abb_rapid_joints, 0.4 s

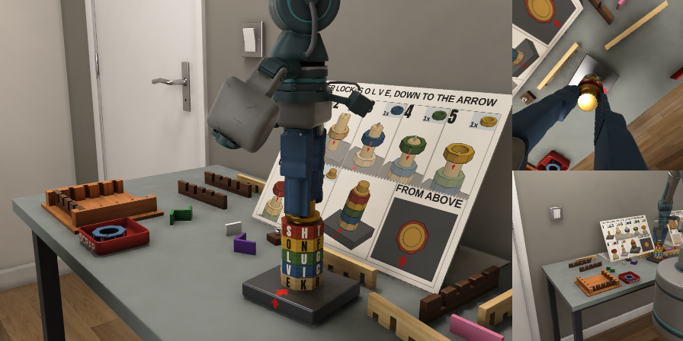R joints 5 42 100 -1 38 -149, 594 -50 136, -1 -1 -100, -58 -81 1, 31. Torso joints 255. Base. Camera 421 -676 340, 18 95 -24, 98 -19 0
MoveAbsJ [4.9,42.0,99.6,-0.7,38.5,-148.7], vmax, fine, tool0;
g_MoveTo 31.0;
Set_torso [255.0];
Set_base [0.0,0.0,0.0];

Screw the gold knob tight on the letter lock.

MoveAbsJ [4.7,41.8,100.1,-0.6,38.3,-136.1], vmax, fine, tool0;
g_MoveTo 0.0;
Set_base [0.1,0.2,0.0];
